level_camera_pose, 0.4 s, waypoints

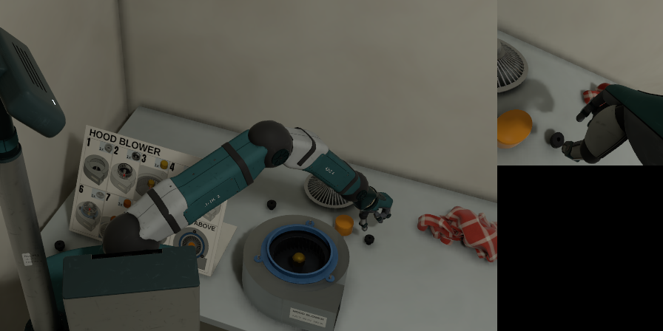R 392 1487 1373, 0 100 0, 86 0 52, 24, tips 15 20 124, 15 73 125, 6 44 75. Base. Camera 1569, 3 68 73, 100 -4 0
R598872593500600500586500552024t500500500i500500500m500500500 B500500500

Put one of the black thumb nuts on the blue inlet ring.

R598886593500600500586500552024
